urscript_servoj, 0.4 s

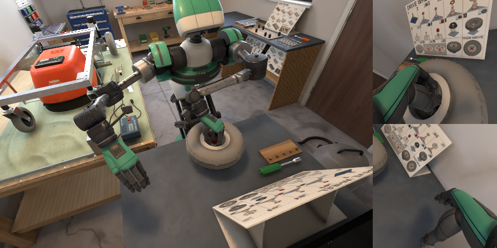R joints 76 65 -44 74 89 -78 -25, 584 -436 194, 0 0 -100, 89 46 0, 95, tips 15 -8 124, 21 102 126, 4 102 125, -12 103 122, -27 100 104. L joints 101 -5 -96 82 57 -102 132, 509 -119 106, 17 -13 -98, -71 -70 -3, 9, tips 15 -30 124, 15 -64 125, 7 -44 72, -10 -40 65, -22 -40 58. Torso joints 231. Base. Camera 939 -349 690, -70 20 -69, 34 94 -7
servoj([1.3264, 1.1395, -0.7667, 1.2892, 1.5480, -1.3599, -0.4277]) # right
rq_move(2) # right
set_thumb([0.015, -0.008, 0.124]) # right
set_index([0.021, 0.102, 0.126]) # right
set_middle([0.004, 0.102, 0.125]) # right
set_ring([-0.012, 0.103, 0.122]) # right
set_little([-0.027, 0.100, 0.104]) # right
servoj([1.7597, -0.0787, -1.6696, 1.4308, 0.9891, -1.7762, 2.3109]) # left
rq_move(231) # left
set_thumb([0.015, -0.030, 0.124]) # left
set_index([0.015, -0.064, 0.125]) # left
set_middle([0.007, -0.044, 0.072]) # left
set_ring([-0.010, -0.040, 0.065]) # left
set_little([-0.022, -0.040, 0.058]) # left
set_torso([0.231])
set_base([0.000, 0.000, 0.0000])

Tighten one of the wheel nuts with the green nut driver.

servoj([1.3224, 1.1402, -0.7677, 1.2903, 1.5485, -1.3565, -0.4279]) # right
set_thumb([0.015, -0.009, 0.124]) # right
set_index([0.021, 0.102, 0.125]) # right
set_little([-0.028, 0.102, 0.104]) # right
servoj([1.8169, -0.0514, -1.6292, 1.4623, 1.0295, -1.7888, 2.2545]) # left
rq_move(233) # left
set_index([0.015, -0.063, 0.125]) # left
set_middle([0.006, -0.044, 0.074]) # left
set_ring([-0.010, -0.041, 0.065]) # left
set_little([-0.022, -0.039, 0.060]) # left
set_torso([0.232])
set_base([0.000, 0.000, 0.0002])
